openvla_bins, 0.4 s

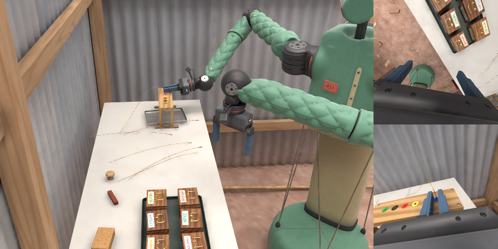R -110 -185 2000, -99 16 -1, -8 -48 87, 12. L 143 64 1218, 0 87 49, -76 -31 56, 110. Camera 1740, 0 -87 -49

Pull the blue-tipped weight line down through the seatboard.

105 113 118 128 128 128 29 128 128 128 128 128 128 255
